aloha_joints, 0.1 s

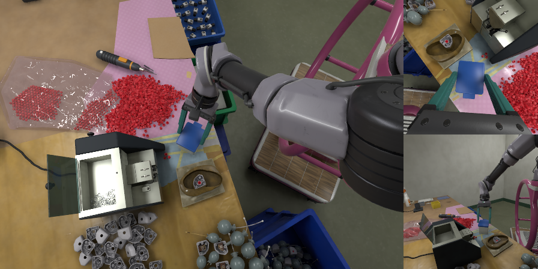R joints 22 73 -52 112 87 82 17, 577 -537 822, 47 2 -88, 2 -100 -1, 65. Camera 760 -444 1505, -28 -9 -96, -47 88 5
[0.375, 1.283, -0.904, 1.951, 1.513, 1.424, 0.295, 0.82]

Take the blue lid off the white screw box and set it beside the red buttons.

[0.377, 1.267, -0.910, 1.961, 1.499, 1.425, 0.294, 0.69]
